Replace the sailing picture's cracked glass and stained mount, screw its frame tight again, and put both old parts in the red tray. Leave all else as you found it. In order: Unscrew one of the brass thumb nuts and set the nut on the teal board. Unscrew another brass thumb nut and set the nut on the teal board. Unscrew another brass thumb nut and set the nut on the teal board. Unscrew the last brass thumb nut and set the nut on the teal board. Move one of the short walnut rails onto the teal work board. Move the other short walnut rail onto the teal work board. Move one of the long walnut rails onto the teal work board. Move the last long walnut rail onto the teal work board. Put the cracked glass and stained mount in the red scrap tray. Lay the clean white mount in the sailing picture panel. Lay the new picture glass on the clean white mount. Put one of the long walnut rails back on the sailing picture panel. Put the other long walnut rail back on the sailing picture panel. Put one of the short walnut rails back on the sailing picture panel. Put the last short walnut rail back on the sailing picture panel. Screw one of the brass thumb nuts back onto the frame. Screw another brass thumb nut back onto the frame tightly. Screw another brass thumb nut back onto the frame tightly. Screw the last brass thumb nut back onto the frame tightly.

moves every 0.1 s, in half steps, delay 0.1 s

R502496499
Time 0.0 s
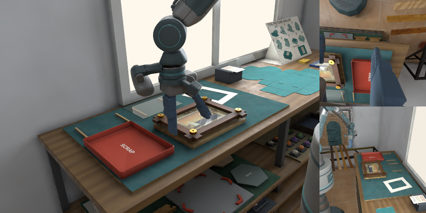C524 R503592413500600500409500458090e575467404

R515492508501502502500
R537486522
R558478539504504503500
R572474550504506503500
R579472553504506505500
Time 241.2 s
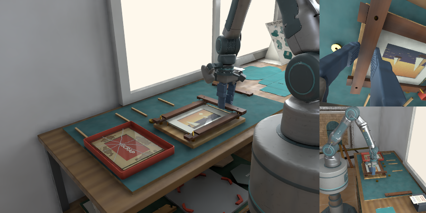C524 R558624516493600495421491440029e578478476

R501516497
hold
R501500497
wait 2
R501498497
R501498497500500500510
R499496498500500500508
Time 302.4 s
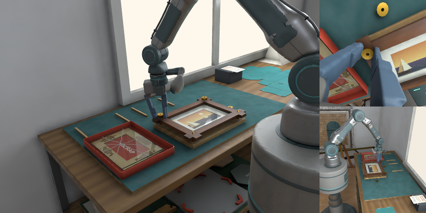C524 R497624503506600499598494483023e542489465

R497498488500618500500
R495498489500618500500
R491498491500616500500
R490498494500616500500
R489498496500618500500
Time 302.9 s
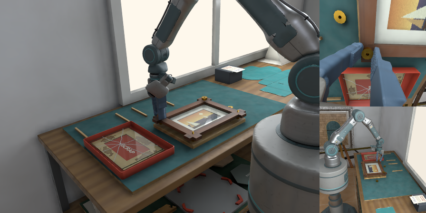C524 R494624500501600494518494402023e542489466

R488498499500618500500
R490498502503618501500
R491498504503618501500
R492498506501618502500
R495498509500618500500
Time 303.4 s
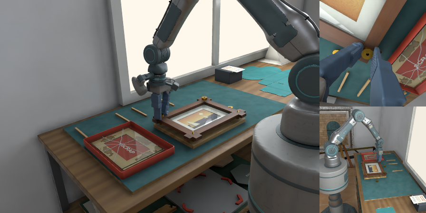C524 R491624501496600496427494432023e542488465

R496498511500616500500
R499498512503616501500
R503498512503618501500
R505498511501618502500
R507498510501618502500
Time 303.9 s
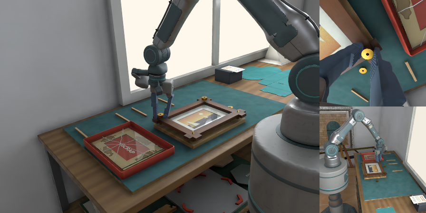C524 R491624504495600502406494534023e542488465

R511498508502618499500
R512498506502618499500
R513498505503618501500
R514498502502618499500
R513498500502610499510
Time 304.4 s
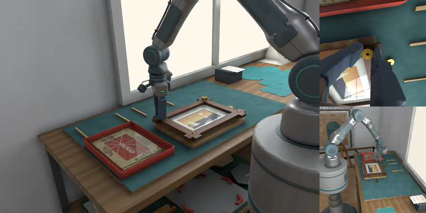C524 R493624506499600506489494599023e542488465

R511498499502570499509
R504498500502526499500
hold
hold
hold
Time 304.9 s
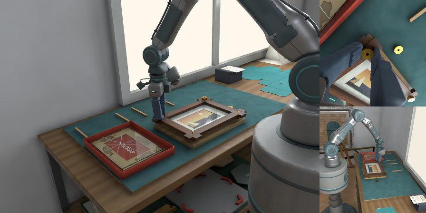C524 R494624506502600506530494595031e542488465

hold
R504496500
R504496503500492500500
R499496503500450500500
R491498500500406500500
